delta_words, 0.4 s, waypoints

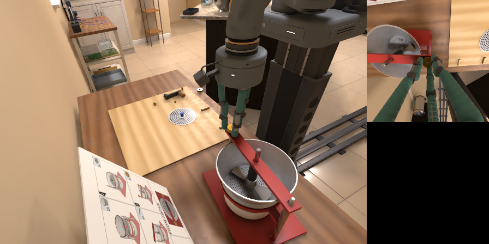R 104 347 395, 0 100 -1, -89 0 45, 28. Camera 533, -5 63 77, 100 7 0

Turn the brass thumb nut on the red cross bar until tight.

R left 1 up 2 near 1 ccw 17 open 15
